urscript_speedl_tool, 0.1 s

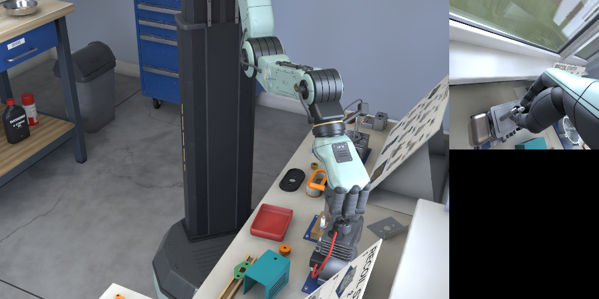R 248 693 858, 0 100 0, 28 0 -96, 8, tips 20 36 148, 21 75 150, 8 53 89, -13 48 79. Camera 887, 0 53 85, 100 0 0

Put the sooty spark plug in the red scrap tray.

speedl(in_tool([0.000, 0.000, 0.000, 0.00, 0.00, 0.00]), a=5)
rq_move(245)
set_thumb([0.000, 0.021, -0.004])
set_index([0.002, -0.024, -0.004])
set_middle([0.010, 0.000, 0.000])
set_ring([0.000, -0.010, 0.000])
